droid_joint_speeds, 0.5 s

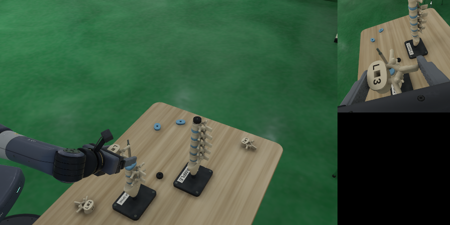R joints 15 44 40 -125 -90 -83, 670 24 358, 27 77 -57, 94 -33 0, 83. Torso joints 422. Base. Camera 948 -631 1089, -15 76 -63, 98 19 0

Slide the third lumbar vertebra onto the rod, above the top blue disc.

[-0.26, 0.01, 0.00, -0.03, 0.22, 0.14, 0.30, 0.000, 0.000, 0.000, 0.000]
